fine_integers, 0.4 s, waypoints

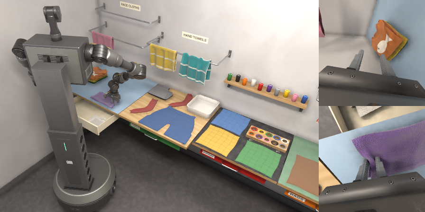R 357 -238 796, 15 8 -99, 49 86 14, 21. L 631 83 1005, 85 -14 -50, -49 13 -86, 45. Base. Camera -1396 -762 2112, 80 6 -60, 9 -100 3
35730,-23801,79615,7835,29113,1690,2063,63147,8309,100538,-14233,17572,-9693,4517,0,0,0

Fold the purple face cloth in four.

35785,-23888,79384,7829,29109,1712,1488,63166,8240,100541,-14233,17572,-9697,4517,-1,0,1
